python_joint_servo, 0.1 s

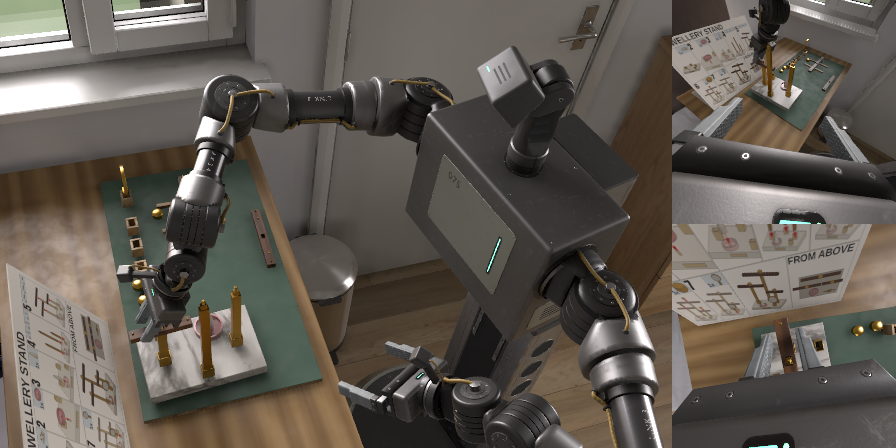R joints 98 21 -111 82 -65 -13 -21, 683 -205 182, 42 -7 -90, -14 -99 1, 33. L joints 88 67 -79 144 -34 -4 -89, 416 141 357, 33 -83 -46, -94 -30 -13, 110. Torso joints 798. Base. Camera 885 645 1503, -38 -53 -76, -87 49 9
right.servo_j([1.718, 0.364, -1.936, 1.425, -1.129, -0.235, -0.373])
right.gripper.move(0.033)
left.servo_j([1.531, 1.167, -1.385, 2.511, -0.592, -0.075, -1.551])
left.gripper.move(0.110)
torso.move(0.798)
base.move(0.000, 0.000, 0.000)

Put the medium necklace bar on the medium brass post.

right.servo_j([1.758, 0.382, -1.910, 1.478, -1.186, -0.219, -0.314])
